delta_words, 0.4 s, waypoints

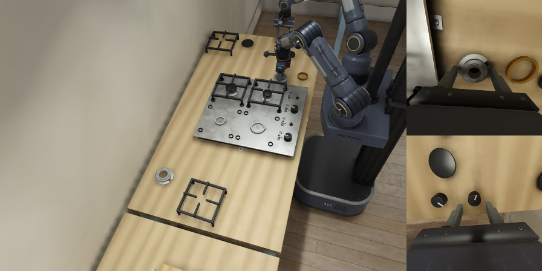R 329 1294 1681, 0 100 0, -94 0 33, 52. L 279 1333 1383, 0 100 0, 32 0 95, 74. Base. Camera 2180, -9 80 60, 99 12 0

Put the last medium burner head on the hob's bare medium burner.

R right 1 down 1 away 1 L down 3 away 1 tipaway 0 close 32
